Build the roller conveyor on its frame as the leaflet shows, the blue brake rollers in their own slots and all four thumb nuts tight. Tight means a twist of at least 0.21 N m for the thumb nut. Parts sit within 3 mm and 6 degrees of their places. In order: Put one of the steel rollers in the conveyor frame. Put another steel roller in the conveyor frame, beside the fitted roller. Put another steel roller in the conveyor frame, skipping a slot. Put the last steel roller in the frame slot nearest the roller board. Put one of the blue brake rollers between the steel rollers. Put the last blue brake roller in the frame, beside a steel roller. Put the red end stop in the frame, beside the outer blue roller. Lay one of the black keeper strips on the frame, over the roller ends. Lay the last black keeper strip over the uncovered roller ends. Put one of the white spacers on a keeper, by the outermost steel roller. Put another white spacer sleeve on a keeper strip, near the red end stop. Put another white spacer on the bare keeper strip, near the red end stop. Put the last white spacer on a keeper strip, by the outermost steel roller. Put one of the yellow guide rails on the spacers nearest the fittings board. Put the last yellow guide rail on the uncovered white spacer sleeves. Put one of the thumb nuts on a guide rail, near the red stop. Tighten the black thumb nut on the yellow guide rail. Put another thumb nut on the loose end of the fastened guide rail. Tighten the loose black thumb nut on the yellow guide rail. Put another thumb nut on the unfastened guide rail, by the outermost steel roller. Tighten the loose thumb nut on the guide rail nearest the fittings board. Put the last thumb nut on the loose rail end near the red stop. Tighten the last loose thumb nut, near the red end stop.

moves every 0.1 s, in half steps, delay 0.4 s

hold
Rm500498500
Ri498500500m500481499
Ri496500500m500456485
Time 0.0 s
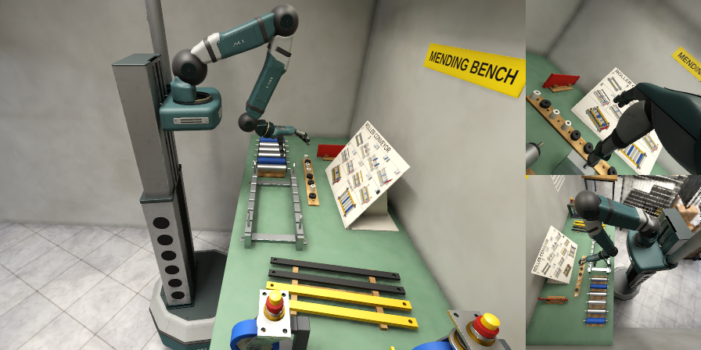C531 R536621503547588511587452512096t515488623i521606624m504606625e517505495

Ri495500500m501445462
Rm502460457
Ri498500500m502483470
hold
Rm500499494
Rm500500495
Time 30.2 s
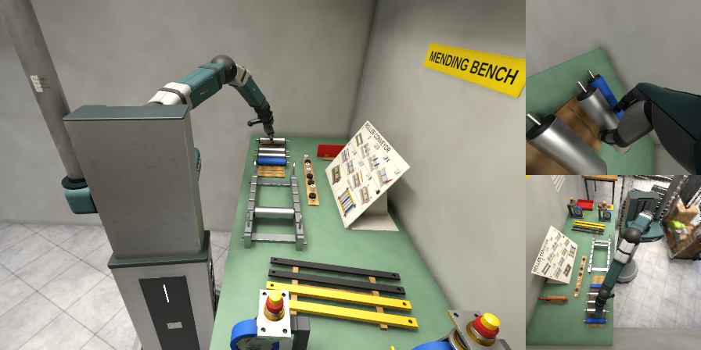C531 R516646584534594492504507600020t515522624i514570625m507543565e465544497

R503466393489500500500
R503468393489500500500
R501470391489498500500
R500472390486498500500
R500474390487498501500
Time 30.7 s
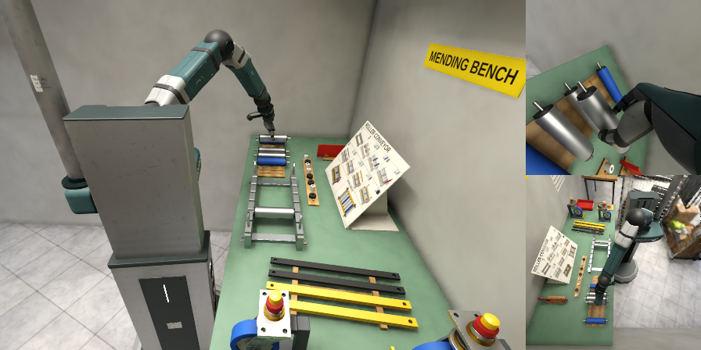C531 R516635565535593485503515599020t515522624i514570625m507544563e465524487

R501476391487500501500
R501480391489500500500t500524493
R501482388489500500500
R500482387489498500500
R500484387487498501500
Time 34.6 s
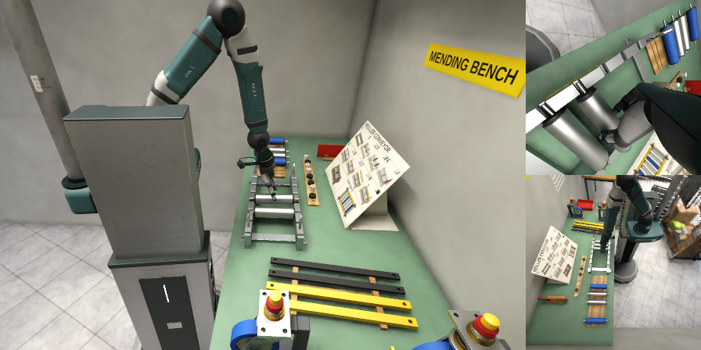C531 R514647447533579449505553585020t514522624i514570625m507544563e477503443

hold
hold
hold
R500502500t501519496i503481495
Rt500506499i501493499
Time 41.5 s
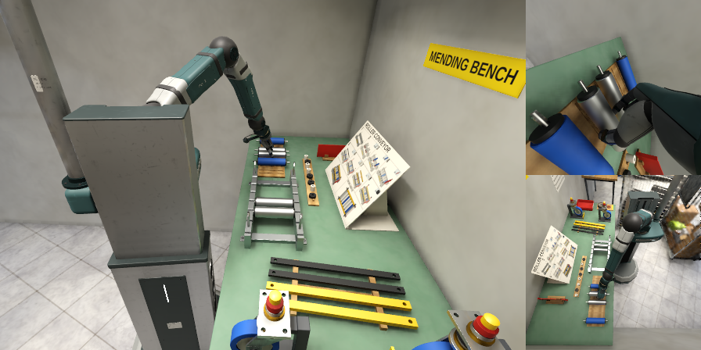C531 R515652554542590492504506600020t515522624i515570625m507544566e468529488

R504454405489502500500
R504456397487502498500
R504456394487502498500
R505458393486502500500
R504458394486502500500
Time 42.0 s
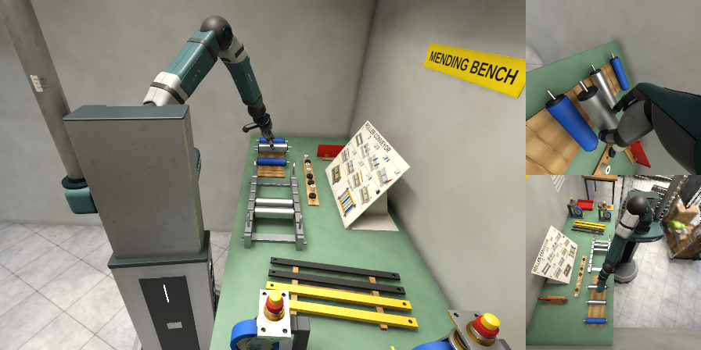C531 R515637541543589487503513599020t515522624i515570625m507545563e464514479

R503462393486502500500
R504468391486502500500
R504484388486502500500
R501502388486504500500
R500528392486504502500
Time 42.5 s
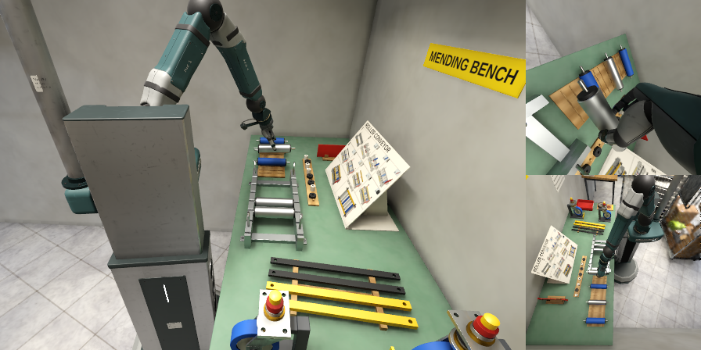C531 R516626514544587477505523597020t515522624i515570625m507545563e460500463

R501550402486504502500
R501562419489502503500
R500562439490500501500
R500550462493498501500
R499536482496498501500
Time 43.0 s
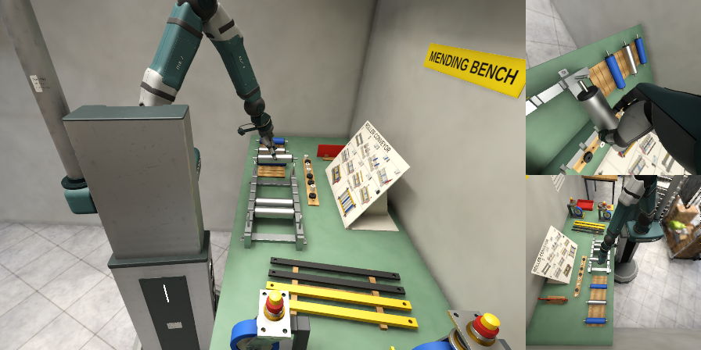C531 R515626487543584466507535594020t515522624i515570625m507545563e458494451

R500518494
R500506497t503524493i503477493
hold
hold
hold
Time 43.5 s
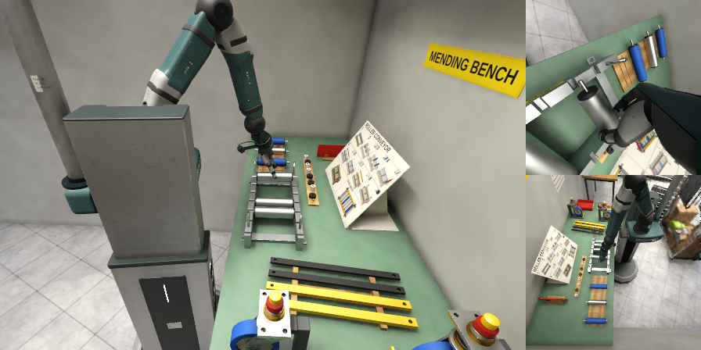C531 R515639476542582461506540591020t515522624i515570625m507545563e468500453

hold
hold
R500512500499498501500
R501524501497496503500
R501526501
R501520501
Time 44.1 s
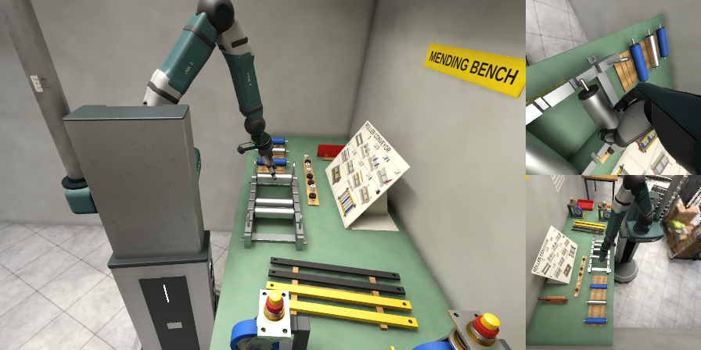C531 R515640475542582461506540591020t516523624i515571625m507545563e469501453

R500512500
R501506499
R499502499
R494504500500498500500
R496508501
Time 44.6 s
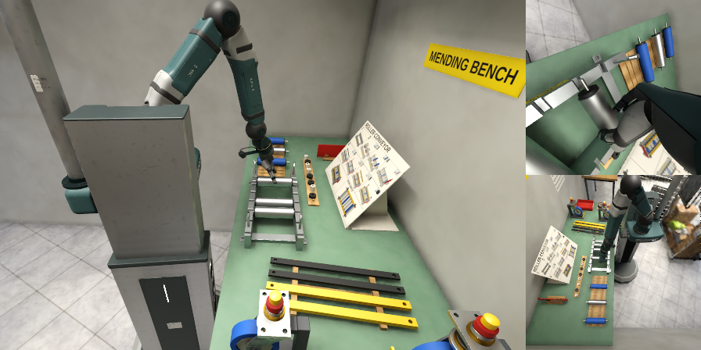C531 R516645475542582460504542591020t516523624i515571625m507545563e473504455

R500514500500500500500
R503518500
R500518500t500523494
R500516500
R500510500
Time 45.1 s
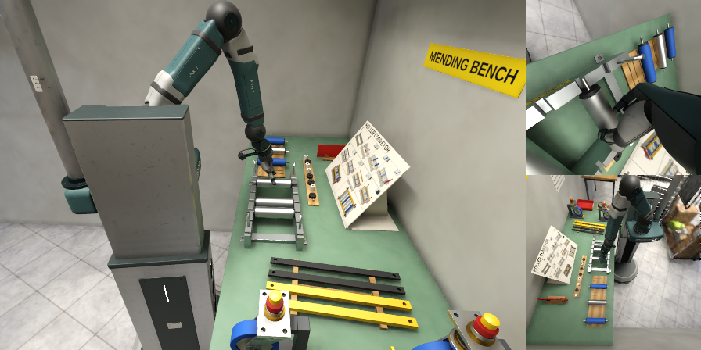C531 R515647475542582461503542591020t517523624i515571625m507545563e474505456

R500506500
hold
hold
Rt501518495i502482495
Rt501506499i501494499
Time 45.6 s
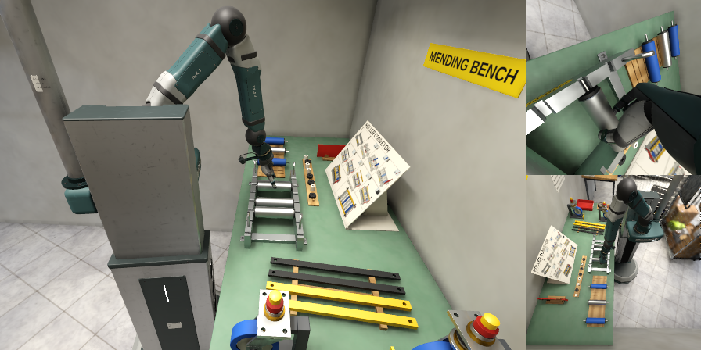C531 R516651475542582461504542591020t515522624i515570625m507545563e477509458

Rt500499500i500501500
Rt500497500i500503500
Ri500503500
hold
hold
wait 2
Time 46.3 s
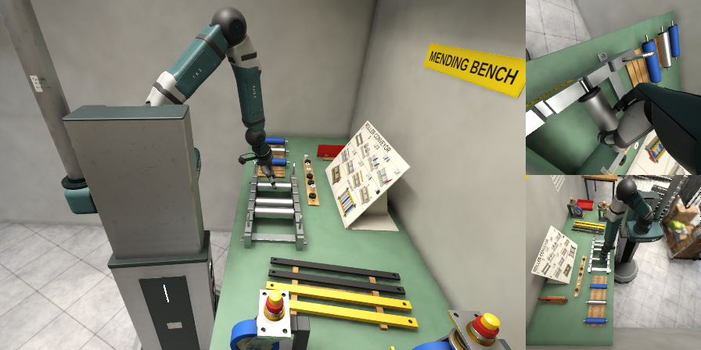C531 R515651475542582460504542591025t515519624i515573625m507545563e477509458

R494488506500498500500m500499503
R488476511500496500500t500499500i500502500m500499507
R483466517501498501500m500498507
R483462519503504506500m500500506
R490466521503512509500m500500505
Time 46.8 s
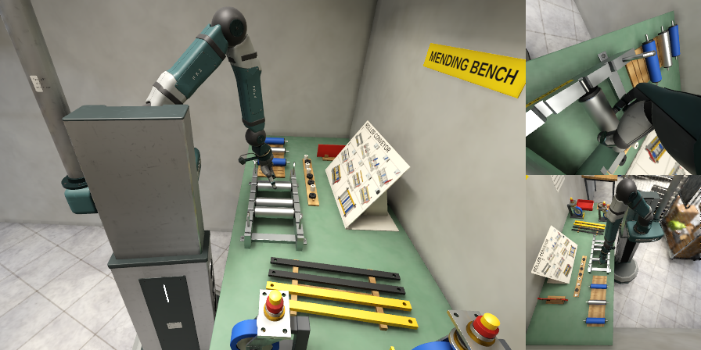C531 R515651475542582460504542591026t515518624i515574625m507545563e477509458

R499474528505518509500
R516480548508520509500
R531480570510518507500
R535484591510510504500
R530490607510504502500
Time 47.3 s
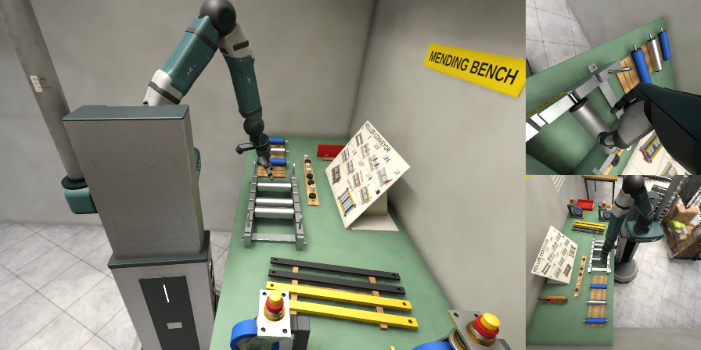C531 R512643480537584461505540591027t515518624i515576625m507543573e470503457

R516496612510498499500
R501498615511496497500
R489500616511494497500
R483502616511492497500
R477504615511492497500
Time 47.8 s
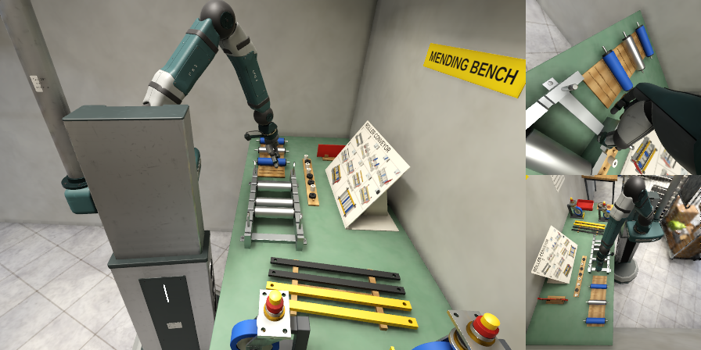C531 R519639501529589464513533593027t515518624i515576625m507543574e469505462

R476502614511492497500
R476502614511492497500
R477500615511492497500
R477498615511492497500
R477498613511494497500
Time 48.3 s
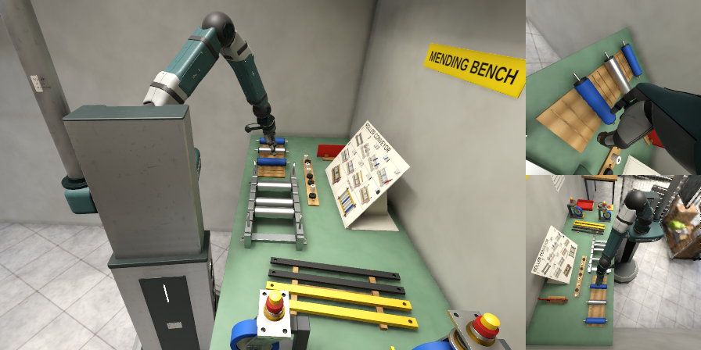C531 R516639531532591474508524597027t515518624i515576625m507543574e467512474

R482504603511496497500
R488510586510496499500
R494518558509498497500
R502522531
R503516511504500499500
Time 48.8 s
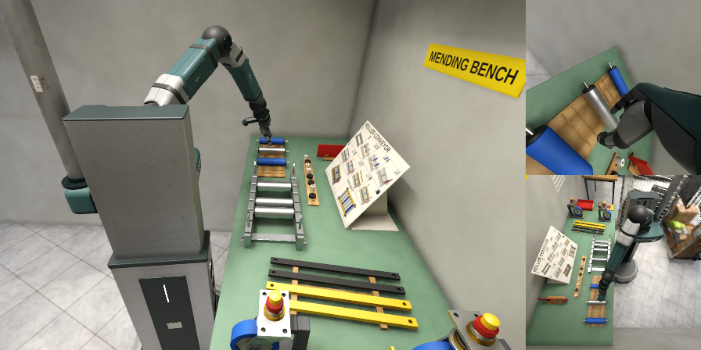C531 R511639557535592484503516599027t515518624i515576625m507543574e463521485

hold
hold
hold
hold
hold
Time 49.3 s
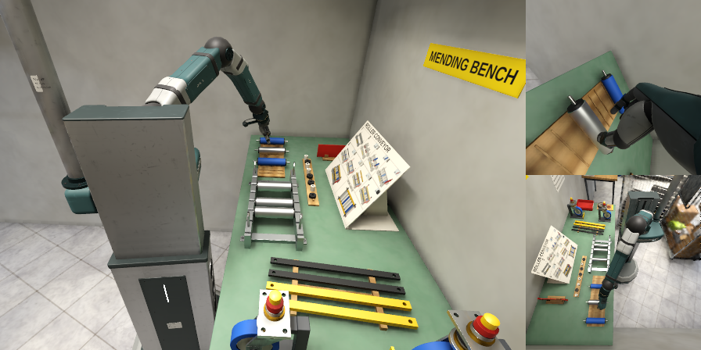C531 R510643571536593490501510599027t515518624i515576625m507543574e463530491

hold
R509522497501502499500
R518544496503504500500
R520552495
R517542495500504500500
R513532496
R510526496t500505500i500495500
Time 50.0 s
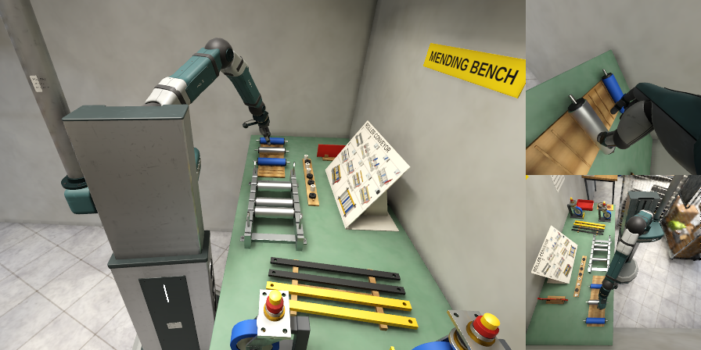C531 R511646571536593491502509600027t515518624i515576625m507543574e464530492

R507516499
R504508499t500505500i500495500
Ri500496499
Rt501512497i501488497m500500498
Rt502521495i503480495m500500497
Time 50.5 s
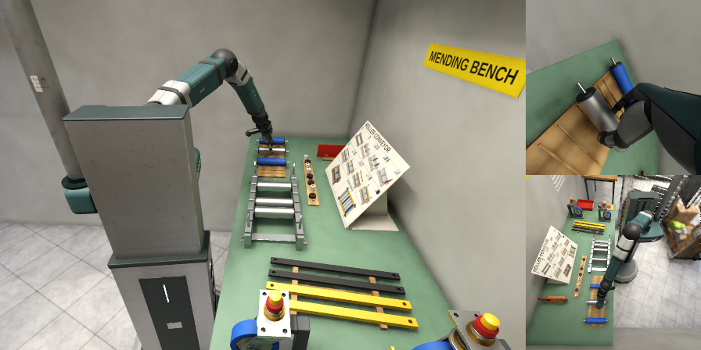C531 R515655570536593490504509600026t515518624i515575625m507543574e467538494

Rt502524494i503478494m500500497
Rt502523494i503477494m500500497
Ri503477493m500500497
R500498500m500500497
R500486500m500500497
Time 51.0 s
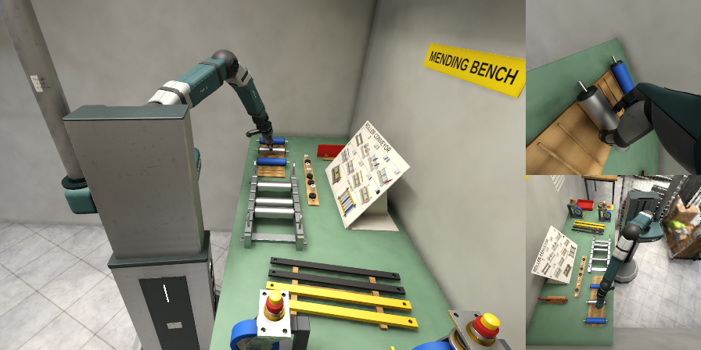C531 R515656570536593490504509600020t515522624i515571625m507543572e467539494

R500470500
R500446497500500500500m500500497
R500432489497498500500
R499434465494498500500
R500446436490498501500m500501498
R501456411489500500500
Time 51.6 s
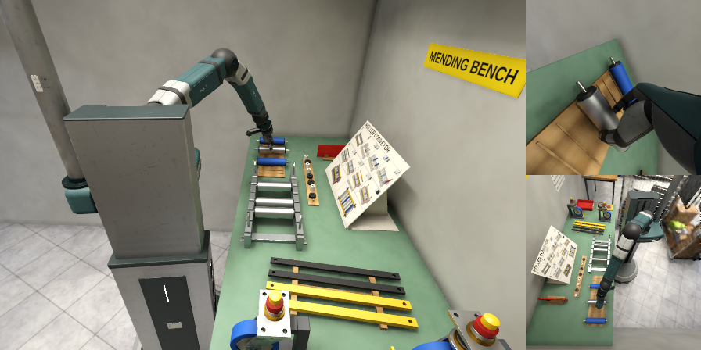C531 R515653570536593490504509599020t515522624i516571625m507543567e467537493

R501462397489500500500
R500466390489500500500
R500466387487500501500
R501466388487502501500
R503466387489502500500
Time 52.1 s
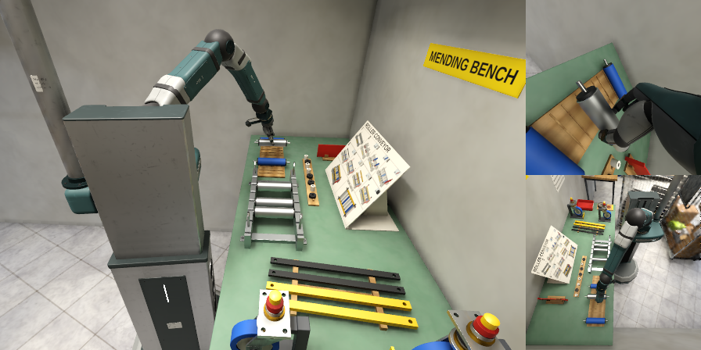C531 R515639558537592485503515599020t515522624i516571625m507544563e465522485

R503466387489502500500
R503466387489502500500
R503466387487502501500
R501466388487504501500
R501466394489504503500
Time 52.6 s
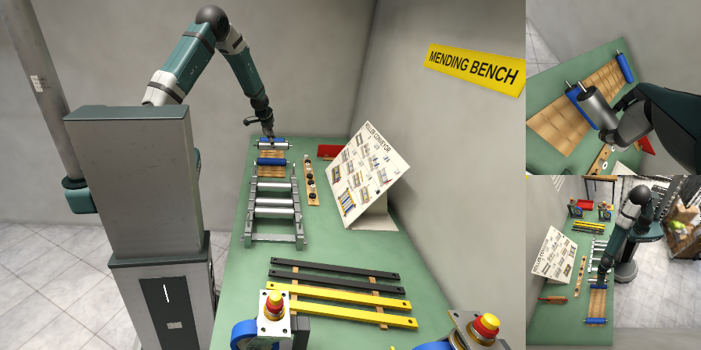C531 R515630529537590476504524597020t515522624i516571625m507544563e463506471

R504470405490502501500
R506482428490500501500
R505500451493500501500
R505530470493498501500
R505558482
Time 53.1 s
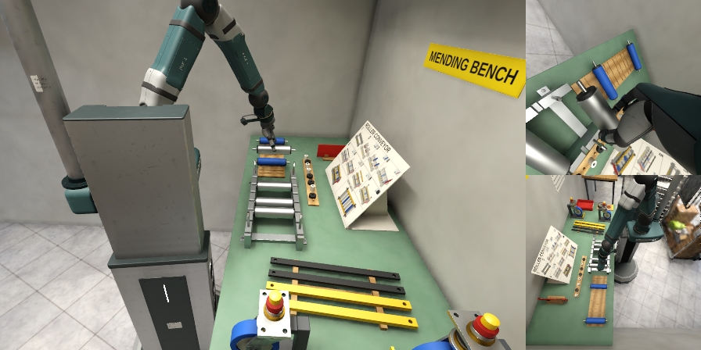C531 R515622501536587467506533594020t515522624i516571625m507544563e458495455

R503576492
R502578496
R500564497
R499542499
R499520501
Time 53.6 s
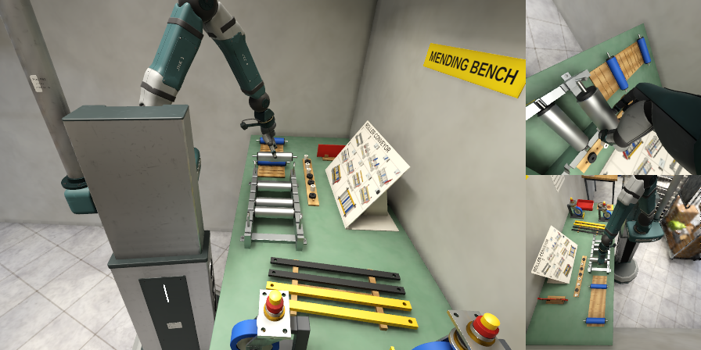C531 R515625490536585462505539592020t515522624i516571625m507544563e460495452

hold
hold
hold
hold
hold
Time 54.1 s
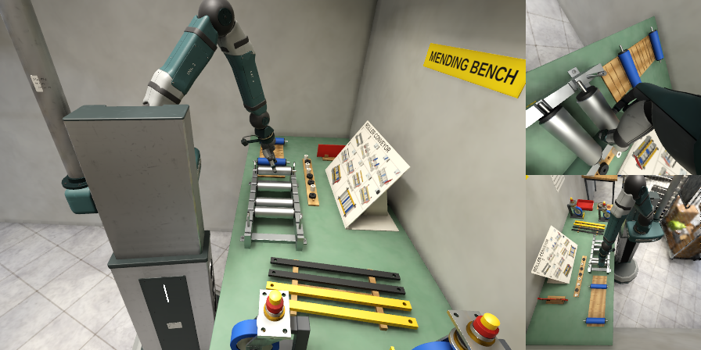C531 R516640489536585462505539592020t515522624i516571625m507544563e469503459

hold
R500512500
R503524500500502500500t503523493m500501500
R503526500
R500518500
R500510500
R500506500
R499504501
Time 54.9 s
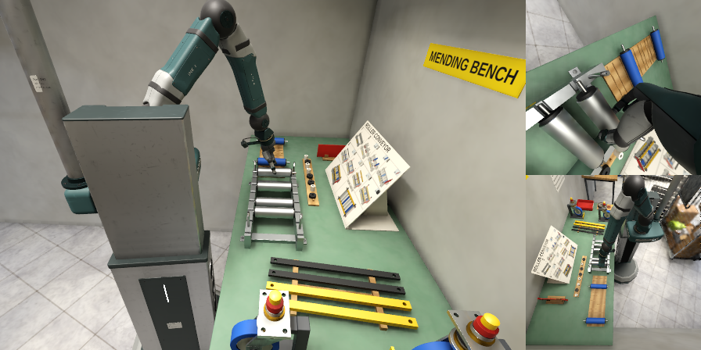C531 R516642489536585462506539592020t515523624i516571625m507545563e470505460

R494504500
R497508500
R500512500500500500500
R500518500
R500518500
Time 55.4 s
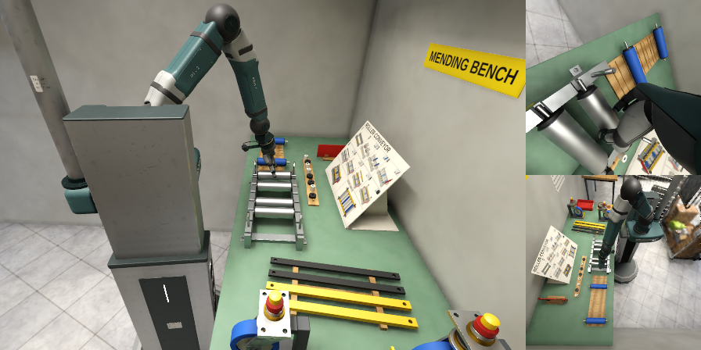C531 R516646489536585462506539592020t517523624i516571625m507545563e472507462

R500516500
R501512501
R500506500
hold
hold
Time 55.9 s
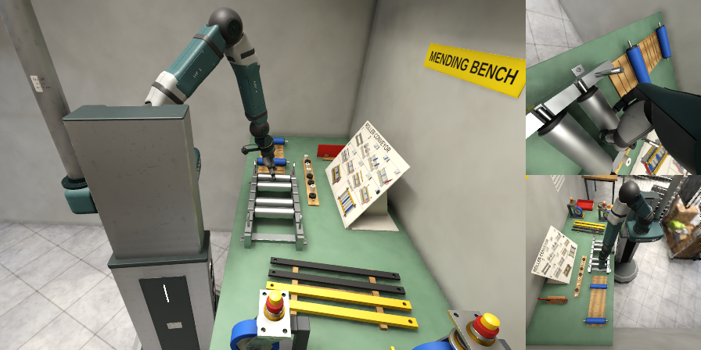C531 R516650489536585462506539592021t515523624i516571625m507545563e474510463

hold
R501502499t501512498i501489498
Rt499500500i500499500
Rt500498500i500502500
hold
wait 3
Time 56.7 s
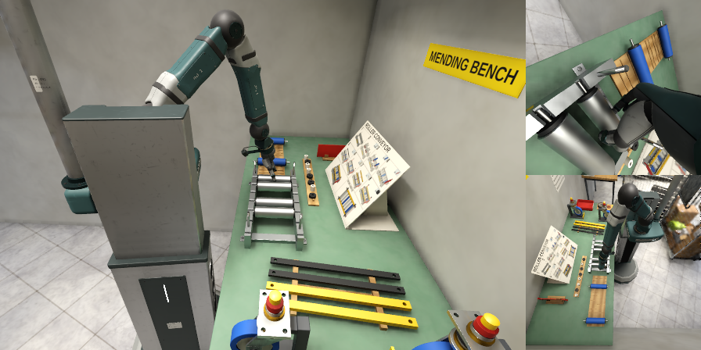C531 R516651489536585462506538592023t514520624i515571625m507545563e475511464

hold
R494488506500498500500
R490474512500496500500t500498500i500502500
R482460522503496500500
R479452533506498497500m500499504
R483460558510498496500i500501500m500500506
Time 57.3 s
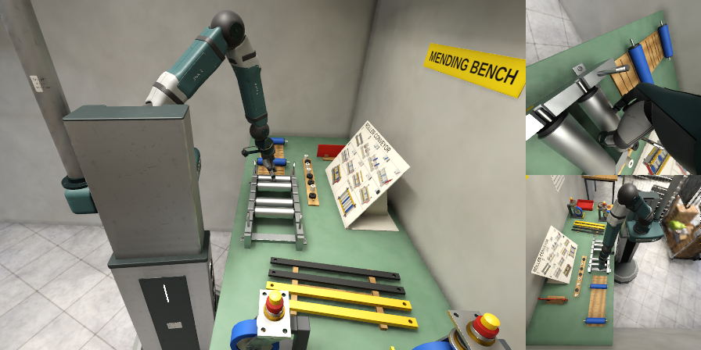C531 R516651489536585462506539592025t515519624i516573625m507545563e475511464

R487474582514500498500i500501500m500500506
R492490602516500496500m499500506
R494498610518498496500m499499505
R494500613518498496500
R494500613518498496500m500499502
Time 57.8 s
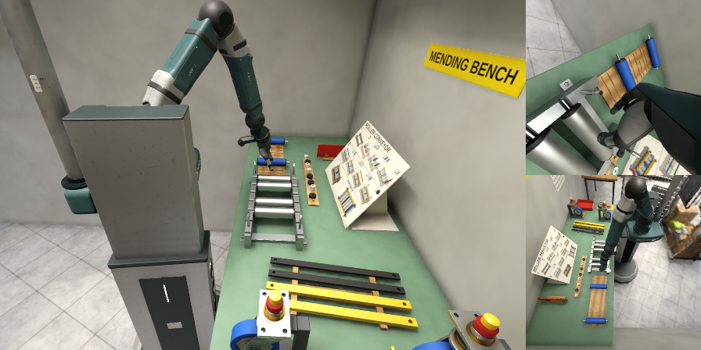C531 R512641499538587468504533594027t515518624i516575625m507545568e468505463

R494500616518498496500
R494500616521498496500
R493500614521498496500
R492500613521498496500
R490500614520498498500
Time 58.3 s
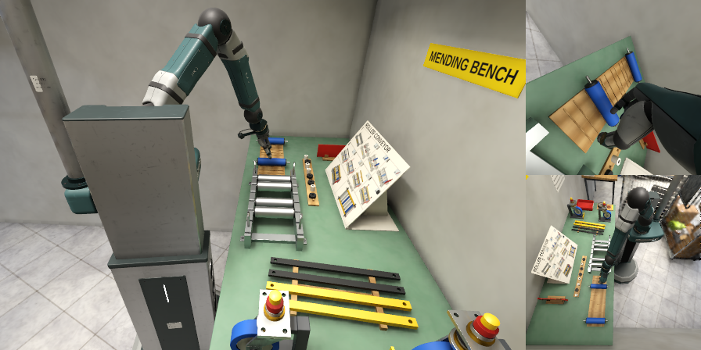C531 R511641527541589481504519598027t515517624i516576625m506543574e465510473

R492500613521498499500
R493498614523498498500
R493498614523498498500
R492498613523498498500
R492502610523498498500
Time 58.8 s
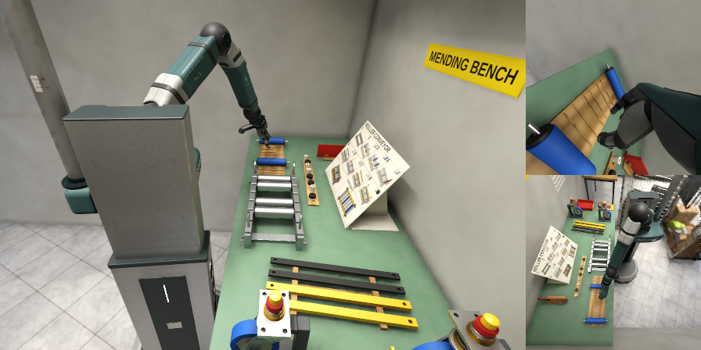C531 R510641557543590498503501600027t515517624i516576625m506543574e463519484

R496508600521498496500
R502514584520500498500
R506518558517500498500
R509520533513502499500
R507514513
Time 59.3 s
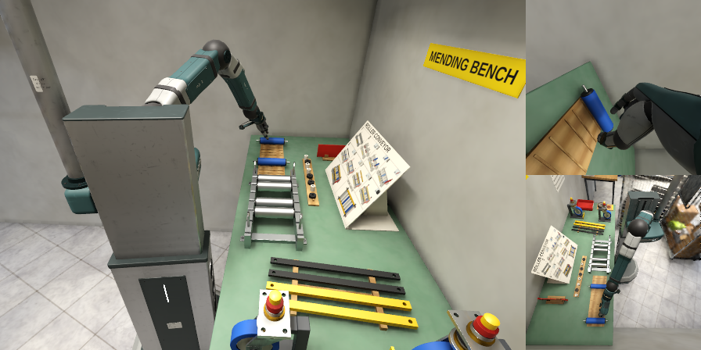C531 R508640584544589514501484599027t515517624i516576625m506543574e461532494

R503506503
R500500500501500499500
hold
hold
R500500500
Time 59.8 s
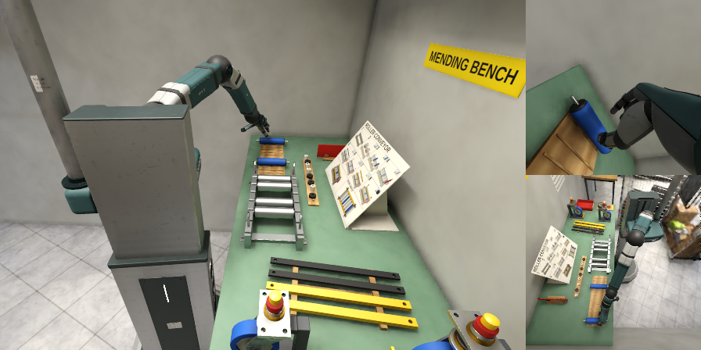C531 R509644598545586524502472596027t515517624i516576625m506543574e461544499

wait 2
R511520506501502501500
R524540510503504500500
R525548512
R521538510
R515528507500502500500
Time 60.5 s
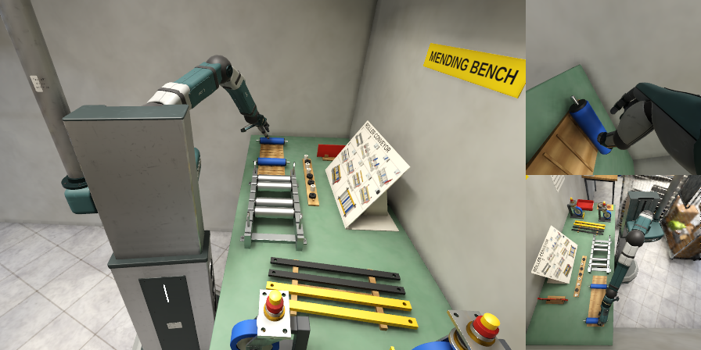C531 R509644598545586525502472596027t515517624i516576625m506543574e461544499

R511524506t501505500i500496500
R507516504
R506506503t500504500i499496500
Rt500499500i500499500
Rt501507499i501493499m500500499
